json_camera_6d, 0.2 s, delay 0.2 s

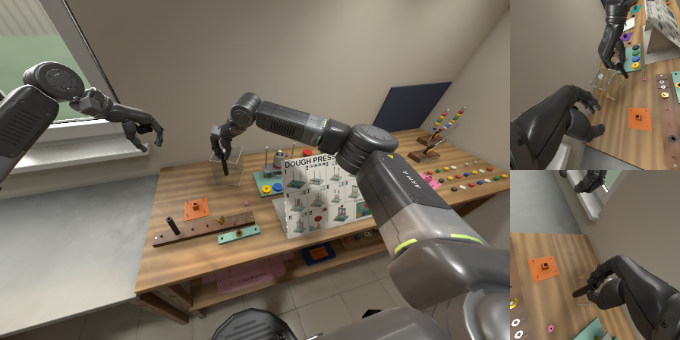R -116 -52 628, 0 73 68, -81 -40 43, 9, tips 15 34 124, 24 59 126, 6 57 125, -10 43 56, -22 41 51. L -323 -78 527, 0 74 68, -64 52 -56, 27, tips 15 -26 125, 24 -68 125, 6 -68 125, -10 -40 66, -21 -39 59. Base. Head -15 42. Camera 633, 0 -74 -68
{"right": {"position": [-0.116, -0.052, 0.628], "rotation": [-0.588, 0.547, -0.595, -0.808, -0.402, 0.429], "gripper": 0.009, "thumb": [0.015, 0.034, 0.124], "index": [0.024, 0.059, 0.126], "middle": [0.006, 0.057, 0.125], "ring": [-0.010, 0.043, 0.056], "little": [-0.022, 0.041, 0.051]}, "left": {"position": [-0.323, -0.078, 0.527], "rotation": [0.767, 0.434, -0.473, -0.642, 0.520, -0.563], "gripper": 0.027, "thumb": [0.015, -0.026, 0.125], "index": [0.024, -0.068, 0.125], "middle": [0.006, -0.068, 0.125], "ring": [-0.010, -0.040, 0.066], "little": [-0.021, -0.039, 0.059]}, "base": [0.000, 0.000, 0.000], "head": [-0.261, 0.734]}

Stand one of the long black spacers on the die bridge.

{"right": {"position": [-0.031, -0.120, 0.649], "rotation": [-0.650, 0.512, -0.561, -0.760, -0.443, 0.476], "gripper": 0.000, "thumb": [0.018, 0.049, 0.119], "index": [0.021, 0.047, 0.121], "middle": [0.006, 0.053, 0.123], "ring": [-0.010, 0.043, 0.055], "little": [-0.021, 0.041, 0.051]}, "left": {"position": [-0.323, -0.078, 0.528], "rotation": [0.768, 0.433, -0.472, -0.640, 0.521, -0.565], "gripper": 0.027, "thumb": [0.015, -0.026, 0.125], "index": [0.024, -0.067, 0.125], "middle": [0.006, -0.068, 0.125], "ring": [-0.010, -0.040, 0.066], "little": [-0.022, -0.039, 0.059]}, "base": [0.000, 0.000, 0.000], "head": [-0.261, 0.734]}
